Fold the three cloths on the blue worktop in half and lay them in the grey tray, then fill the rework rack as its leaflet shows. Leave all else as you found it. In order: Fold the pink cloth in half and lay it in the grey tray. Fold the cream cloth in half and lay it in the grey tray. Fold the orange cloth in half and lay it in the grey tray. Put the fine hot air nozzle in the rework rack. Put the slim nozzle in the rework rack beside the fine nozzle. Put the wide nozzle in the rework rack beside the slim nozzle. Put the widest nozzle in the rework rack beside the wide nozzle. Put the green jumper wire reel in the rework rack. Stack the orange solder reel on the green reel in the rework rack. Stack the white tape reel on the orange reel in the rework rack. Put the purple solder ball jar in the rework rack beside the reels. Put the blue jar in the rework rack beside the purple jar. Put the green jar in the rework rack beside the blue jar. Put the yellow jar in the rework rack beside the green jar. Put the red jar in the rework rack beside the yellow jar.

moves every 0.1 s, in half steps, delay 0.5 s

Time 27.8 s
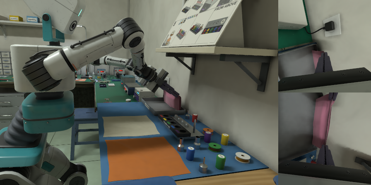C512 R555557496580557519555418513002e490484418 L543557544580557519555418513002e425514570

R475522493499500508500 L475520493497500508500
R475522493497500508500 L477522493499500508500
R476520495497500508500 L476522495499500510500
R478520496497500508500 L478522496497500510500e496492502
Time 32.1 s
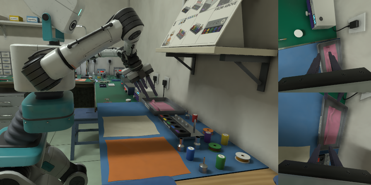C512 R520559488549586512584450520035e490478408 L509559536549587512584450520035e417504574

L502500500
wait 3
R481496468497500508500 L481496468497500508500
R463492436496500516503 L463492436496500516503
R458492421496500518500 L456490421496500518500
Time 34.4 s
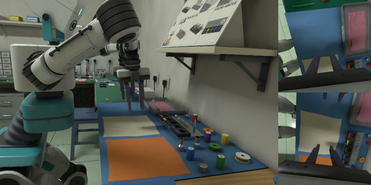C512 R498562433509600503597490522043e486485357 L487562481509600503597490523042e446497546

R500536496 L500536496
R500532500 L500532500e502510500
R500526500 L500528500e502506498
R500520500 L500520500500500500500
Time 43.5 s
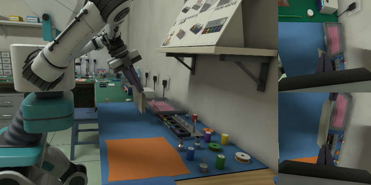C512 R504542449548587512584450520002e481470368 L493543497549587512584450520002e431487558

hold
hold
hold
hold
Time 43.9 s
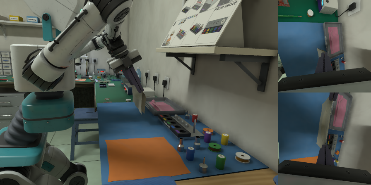C512 R504542449548587512584450521002e481470368 L493543497548587512584450520002e431487558

hold
hold
hold
hold
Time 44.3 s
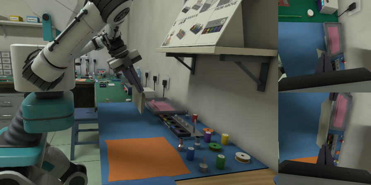C512 R504543449548587512584450521002e481470368 L493543497548587512584450520002e431487558

hold
hold
hold
hold
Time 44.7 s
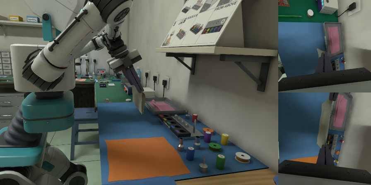C512 R504543449548587512584450521002e481470368 L493543497548587512584450520002e431487558

R504500539503502492500 L502498540501500492500
R506498577504502484500 L504498579503500486500
R508496593502500482500 L508500593504500484500
R513496586504498482500 L515498584504500482500
R522496575506498483500 L520496575506500483500
R527496569506500483500e493494566 L527496569506500483500
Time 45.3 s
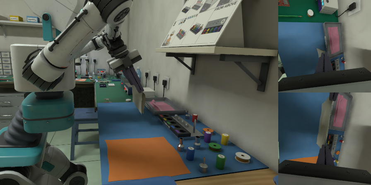C512 R504542450549586512584450520002e482469372 L493542497549586512584449520002e428488560

R534496560506500483500e492496557 L532496560506500483500
R539496550506500483500 L537496550504500484500
R546498543506500483500 L546498543504498484500
R556500540504498484500 L554502540504498484500e495514506
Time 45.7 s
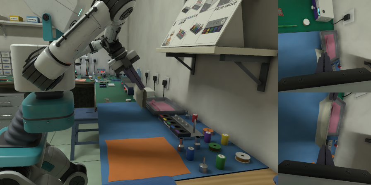C512 R506542469559579513577439519002e483466392 L495542517560579514577439519002e415495572

R564502537504498484500 L564502537504500484500e502514504
R569504534506500485500 L569502534504500484500e510514501
R571504530506500485500 L569506530504500484500
R570506526504500484500 L568506525504500484500
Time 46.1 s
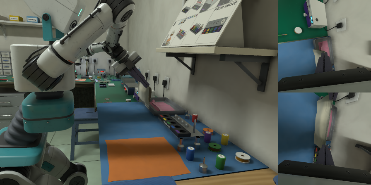C512 R514541481569571516569429516002e482466403 L503541529569571516569429516002e409500576

R564506519503500488500 L562508519503500488500
R559508514 L559508514503500492500
R557510512500498496500 L555508512
R553510512500498496500e509518509 L551510512500500496500
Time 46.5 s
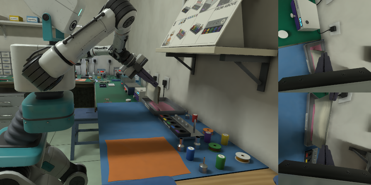C512 R528542489576562518561422514002e484471409 L517542537576562519560422515002e412503576

R545510511502500496500e507516511 L545512509
R537510508502500496500 L537512508500500496500
R530512505 L529512507
R521514506 L521514506
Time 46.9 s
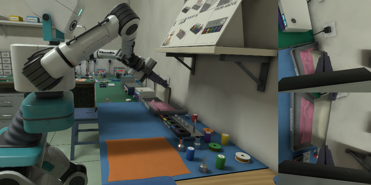C512 R542544493580557519555418513002e487476412 L531544541580556520555417513002e418506573

R520514504 L517514506
R516514504 L516514504
R512516503 L514516503
R508516503 L508516503
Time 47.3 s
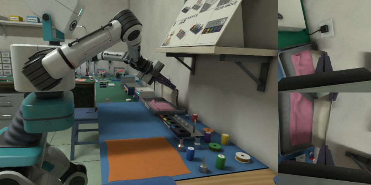C512 R551546496581555519553416513002e489480414 L540546543581555520553416513002e423508571

R504510500
L500502500
hold
hold
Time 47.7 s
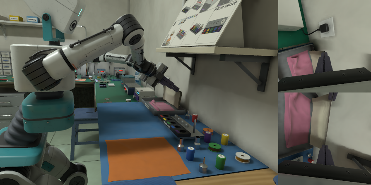C512 R555550497581555520553416513002e490483415 L544550544581555520553416513002e425510570

L500500500
hold
hold
hold
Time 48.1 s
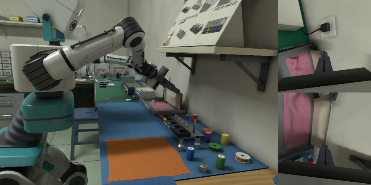C512 R556551497581555520553416513002e491484416 L545551544582554520553416513002e425511570

hold
hold
hold
hold
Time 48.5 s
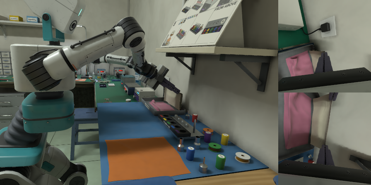C512 R556551497581555520553416513002e491484416 L545551544582554520553416513002e425511570

hold
hold
hold
hold
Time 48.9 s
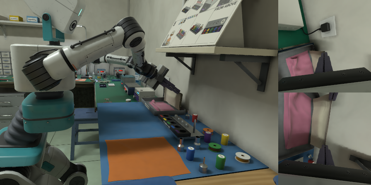C512 R556551497581555520553416513002e491484416 L545551544582554520553416513002e425511570

hold
hold
hold
hold
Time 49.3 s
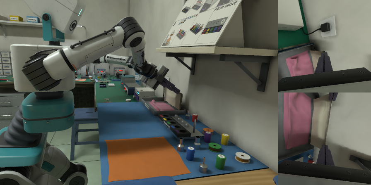C512 R556551497581555520553416513002e491484416 L545551544582554520553416513002e425511570

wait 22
R500508500 L500508500
R498516500500500502500 L498516500500500502500e500500500
R496520500 L496520500e500498500
R494518497498500502500 L494518497500500502500
R488520497498500504500 L488520497497500506500
R482522496499500508500 L482522496497500508500
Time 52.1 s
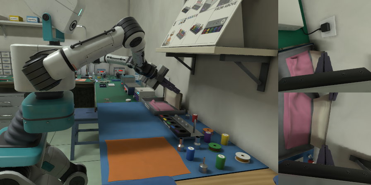C512 R556552497581555520553416513002e491484416 L545552544582554520553416513002e426511570

R477522493499500510500 L476522495499500510500
R471522493497500510500 L471522493499500510500
R469522493497502510500 L469520493497500510500
R469522493497502510500 L469522493497500510500
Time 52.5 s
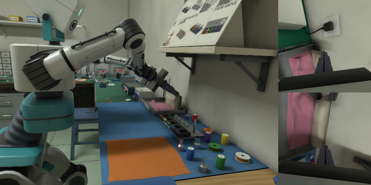C512 R554556496580557519555418514002e491485416 L543556544580557519555418514002e425511570

R471522493497500510500 L473522493497500508500
R475522493497500508500 L475522493497500510500
R477522493497500508500e498498500 L476522495499500510500
R477522493499500510500 L477520493499500510500
